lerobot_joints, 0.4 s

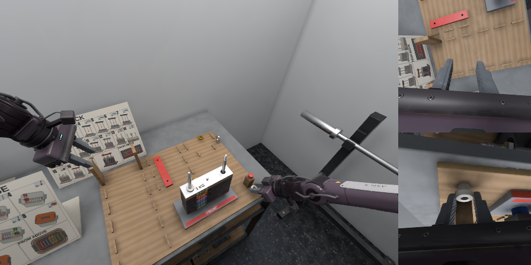R joints 70 65 -122 92 -3 1 72, 497 -286 42, 47 39 -79, -65 76 0, 28. L joints 122 76 -112 113 -74 18 45, 470 292 357, 21 -32 -92, -98 -12 -18, 37. Torso joints 836. Base. Camera 137 -6 760, 71 -5 -70, -7 -100 0
{"right_j1.pos": 69.7, "right_j2.pos": 64.6, "right_j3.pos": -121.7, "right_j4.pos": 91.6, "right_j5.pos": -3.4, "right_j6.pos": 1.1, "right_j7.pos": 71.8, "right_grip.pos": 25, "left_j1.pos": 122.3, "left_j2.pos": 76.4, "left_j3.pos": -112.1, "left_j4.pos": 112.7, "left_j5.pos": -74.0, "left_j6.pos": 17.8, "left_j7.pos": 45.1, "left_grip.pos": 33, "t1.pos": 835.7, "forward.pos": 0.0, "left.pos": 0.0, "turn_left.pos": 0.0}

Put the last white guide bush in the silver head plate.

{"right_j1.pos": 70.5, "right_j2.pos": 65.4, "right_j3.pos": -121.4, "right_j4.pos": 92.8, "right_j5.pos": -4.4, "right_j6.pos": 0.8, "right_j7.pos": 71.8, "right_grip.pos": 0, "left_j1.pos": 122.3, "left_j2.pos": 76.5, "left_j3.pos": -112.1, "left_j4.pos": 112.8, "left_j5.pos": -74.0, "left_j6.pos": 17.8, "left_j7.pos": 45.1, "left_grip.pos": 33, "t1.pos": 835.8, "forward.pos": 0.0, "left.pos": 0.1, "turn_left.pos": 0.0}
